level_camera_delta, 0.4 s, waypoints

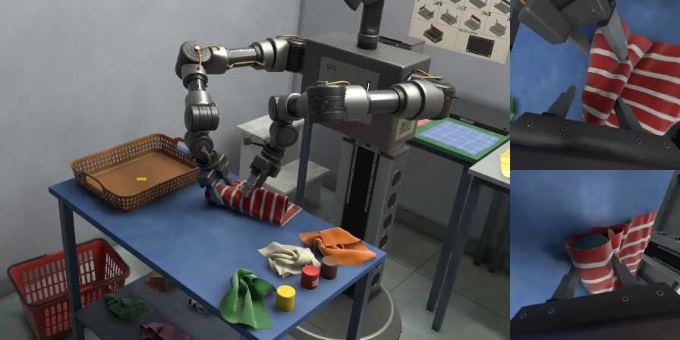R -34 907 1556, 39 90 18, 41 -35 84, 59. L 45 880 1528, -42 88 -22, 40 40 82, 68. Base. Camera 947, 3 47 88, 100 -7 0

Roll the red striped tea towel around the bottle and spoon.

R500497501477501509490 L499483501516501491516 B500500500
